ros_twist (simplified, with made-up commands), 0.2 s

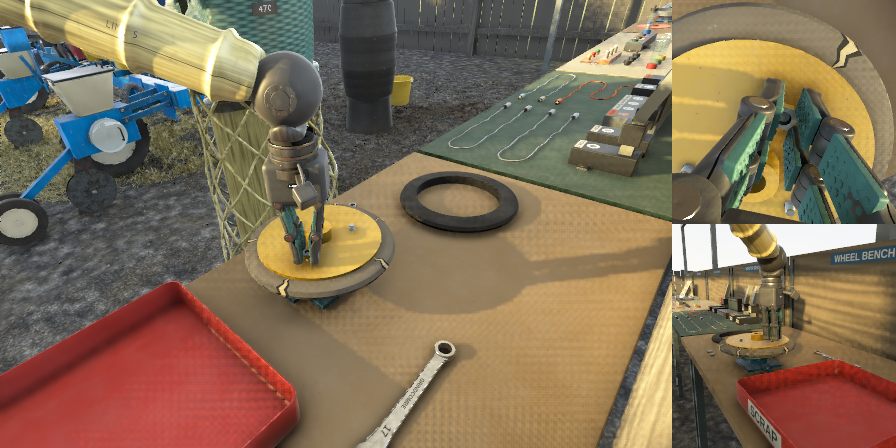R 743 -142 112, 0 0 -100, -49 -87 0, 12. Base. Camera 1199 -282 462, -77 32 -55, 42 90 -7

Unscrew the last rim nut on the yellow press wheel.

twist: {linear: {x: 0.000, y: 0.000, z: 0.000}, angular: {x: 0.00, y: 0.00, z: 1.95}}
gripper: {position: 0.000}
cmd_vel: {linear: {x: 0.000, y: 0.000}, angular: {z: 0.00}}
